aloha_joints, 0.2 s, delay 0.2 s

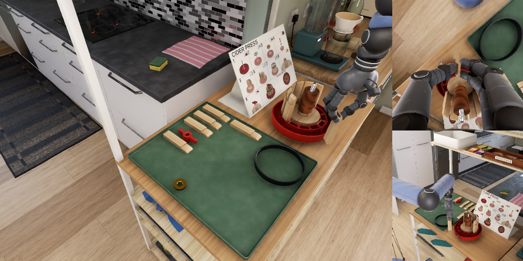R joints 95 70 -105 122 -80 -5 80, 583 -446 193, 1 0 -100, 48 88 1, 5, tips 0 -14 176, 15 13 178, -15 13 178. Torso joints 898. Base. Camera 295 296 736, 61 -38 -69, -53 -85 -1
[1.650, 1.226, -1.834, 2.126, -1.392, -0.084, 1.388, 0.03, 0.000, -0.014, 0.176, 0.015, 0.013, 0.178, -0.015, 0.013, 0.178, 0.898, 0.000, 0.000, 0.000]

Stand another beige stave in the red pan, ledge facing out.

[1.684, 1.266, -1.794, 1.923, -1.438, -0.002, 1.042, 0.00, 0.000, 0.000, 0.170, 0.015, 0.002, 0.174, -0.015, 0.002, 0.173, 0.902, 0.000, 0.000, 0.001]
